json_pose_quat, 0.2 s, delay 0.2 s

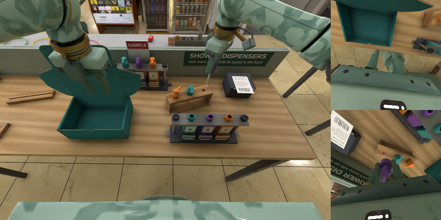R 573 -176 1017, 1 1 -100, -77 64 -1, 31. L 417 192 1060, 0 0 -100, -9 -100 0, 36. Base. Head 0 55. Camera 142 0 1353, 57 0 -82, 0 -100 0
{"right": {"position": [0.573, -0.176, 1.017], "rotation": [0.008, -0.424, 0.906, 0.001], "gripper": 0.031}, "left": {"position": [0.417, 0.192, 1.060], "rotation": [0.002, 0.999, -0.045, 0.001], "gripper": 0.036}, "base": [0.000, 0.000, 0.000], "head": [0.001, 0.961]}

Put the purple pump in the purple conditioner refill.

{"right": {"position": [0.526, -0.172, 1.029], "rotation": [0.007, -0.726, 0.688, -0.002], "gripper": 0.021}}
